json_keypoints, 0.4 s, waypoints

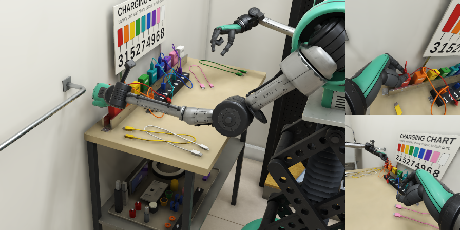R 453 -302 163, 6 62 -78, 79 45 42, 14, tips 15 26 124, 15 67 126, 6 43 74, -10 40 66, -21 39 59. L 674 135 102, 8 -76 -65, -99 -2 -10, 0, tips 20 -41 123, 15 -61 126, 7 -45 62, -10 -43 56, -22 -41 51. Base. Camera 17 1188 744, 33 -80 -50, -91 -40 4
{"right": {"points": [446.2, -376.7, 257.1, 439.9, -310.1, 156.0, 466.8, -294.6, 170.4], "thumb": [15.0, 26.1, 124.4], "index": [15.3, 67.4, 125.9], "middle": [6.1, 43.2, 73.8], "ring": [-10.1, 40.3, 65.9], "little": [-21.1, 39.0, 59.2]}, "left": {"points": [663.6, 225.6, 179.8, 663.7, 134.3, 101.3, 683.6, 134.8, 103.3], "thumb": [20.5, -41.0, 122.7], "index": [15.4, -61.0, 126.2], "middle": [6.6, -44.8, 62.4], "ring": [-10.4, -43.2, 56.0], "little": [-21.7, -41.4, 50.7]}, "base": [0.0, 0.0, 0.000]}

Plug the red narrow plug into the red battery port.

{"right": {"points": [447.4, -376.6, 256.7, 440.9, -310.0, 155.6, 468.0, -294.4, 170.0], "thumb": [14.9, 26.2, 124.4], "index": [15.0, 68.1, 125.8], "middle": [6.0, 43.2, 73.9], "ring": [-10.2, 40.5, 65.6], "little": [-21.3, 39.6, 58.7]}, "left": {"points": [662.1, 223.1, 168.4, 661.0, 132.3, 89.3, 680.9, 132.8, 91.0], "thumb": [17.0, -71.8, 106.2], "index": [24.1, -20.2, 102.2], "middle": [6.6, -44.9, 62.3], "ring": [-10.8, -42.8, 55.4], "little": [-21.3, -41.4, 50.7]}, "base": [0.0, 0.1, 0.000]}
